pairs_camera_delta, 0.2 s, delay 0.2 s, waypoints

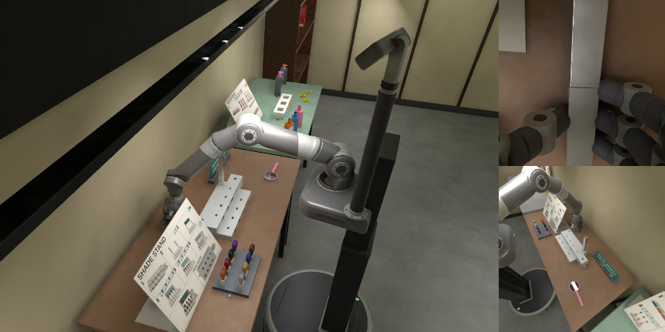R -342 279 1708, -11 80 60, -97 -22 13, 20, tips 0 -22 174, 30 21 177, 0 21 177, -30 21 177. Base. Camera 2100, 3 -81 -58

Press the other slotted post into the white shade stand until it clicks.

position x=-1 y=-21 z=-14 rotation rx=-0.1 ry=-0.2 rz=+0.4 grip=-15 thumb thumb_x=+0 thumb_y=+35 thumb_z=-19 index index_x=+0 index_y=-20 index_z=-7 middle middle_x=+0 middle_y=-21 middle_z=-8 ring ring_x=+0 ring_y=-21 ring_z=-8 | base forward=+0 left=+0 turn_left=+0.0
